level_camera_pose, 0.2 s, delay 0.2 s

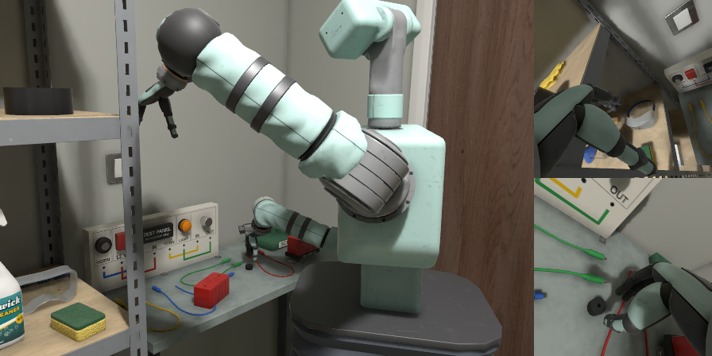R -39 521 1378, 0 100 0, -31 0 95, 30, tips 12 18 104, 18 60 105, 4 61 106. L -247 85 961, 0 100 0, 98 0 -22, 81, tips 13 10 103, 18 -89 104, 3 -90 105. Base. Camera 564, 0 18 98, 100 -2 0
R490630595500600500469500595030t500500500i500500500m500500500 L438521490500600500598500478081t500500500i500500500m500500500 B500500500

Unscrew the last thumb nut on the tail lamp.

R505618603500600500497500600030
